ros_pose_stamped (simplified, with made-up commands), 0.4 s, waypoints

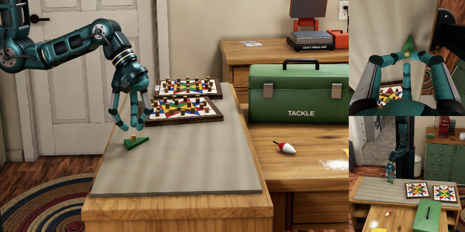R 379 -99 966, 0 0 -100, -85 53 0, 22, tips 0 -19 152, 17 10 152, -17 10 152. Base. Camera 524 -1511 1407, -3 96 -29, 100 2 -3
pose: {position: {x: 0.3789, y: -0.0987, z: 0.9657}, orientation: {x: 0.484, y: -0.875, z: -0.002, w: 0.001}}
gripper: {position: 0.0222}
thumb: {thumb_x: 0.0000, thumb_y: -0.0193, thumb_z: 0.1522}
index: {index_x: 0.0171, index_y: 0.0099, index_z: 0.1522}
middle: {middle_x: -0.0165, middle_y: 0.0095, middle_z: 0.1521}
base: {forward: 0.0000, left: 0.0000, turn_left: 0.000}

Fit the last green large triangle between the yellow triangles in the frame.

pose: {position: {x: 0.3783, y: -0.0975, z: 0.9367}, orientation: {x: 0.484, y: -0.875, z: -0.002, w: 0.000}}
gripper: {position: 0.0141}
thumb: {thumb_x: 0.0000, thumb_y: -0.0152, thumb_z: 0.1522}
index: {index_x: 0.0131, index_y: 0.0079, index_z: 0.1522}
middle: {middle_x: -0.0125, middle_y: 0.0076, middle_z: 0.1521}
base: {forward: 0.0001, left: 0.0000, turn_left: 0.000}
